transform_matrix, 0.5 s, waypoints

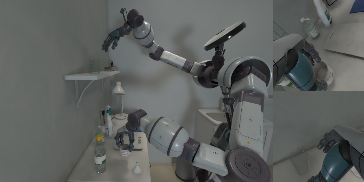R 821 33 1520, 37 35 -86, 70 -72 1, 88, tips 22 3 153, 30 112 155, 6 112 154. L 702 197 909, 0 0 -100, -77 64 0, 55, tips 22 -20 153, 30 -95 155, 6 -95 154. Camera 620 921 1396, 2 -98 -19, -100 -2 0
right matrix: 0.615 0.699 0.365 0.821 0.606 -0.715 0.349 0.033 0.505 0.007 -0.863 1.520; gripper: 0.088; thumb: 0.022 0.003 0.153; index: 0.030 0.112 0.155; middle: 0.006 0.112 0.154
left matrix: -0.640 -0.768 0.004 0.702 -0.768 0.640 0.002 0.197 -0.004 -0.002 -1.000 0.909; gripper: 0.055; thumb: 0.022 -0.020 0.153; index: 0.030 -0.095 0.155; middle: 0.006 -0.095 0.154

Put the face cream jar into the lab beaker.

right matrix: 0.619 0.700 0.356 0.814 0.608 -0.714 0.348 0.033 0.497 0.001 -0.868 1.520; thumb: 0.022 0.004 0.153
left matrix: -0.640 -0.768 0.003 0.704 -0.768 0.640 0.002 0.197 -0.004 -0.001 -1.000 0.909; gripper: 0.041; thumb: 0.022 -0.033 0.151; index: 0.030 -0.086 0.154; middle: 0.006 -0.090 0.153
